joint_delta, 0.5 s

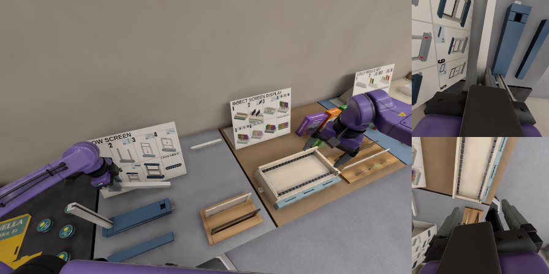R joints 148 69 32 106 75 100 -145, 465 -389 322, 0 0 -100, -64 -77 0, 94. L joints 131 98 35 125 -71 -95 -9, 371 381 179, 2 -6 -100, -93 -38 1, 19. Torso joints 840. Base. Camera 128 5 773, 66 4 -75, 6 -100 0

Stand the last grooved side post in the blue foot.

R500501500500500500499500 L521148528535699367824481 B500500500
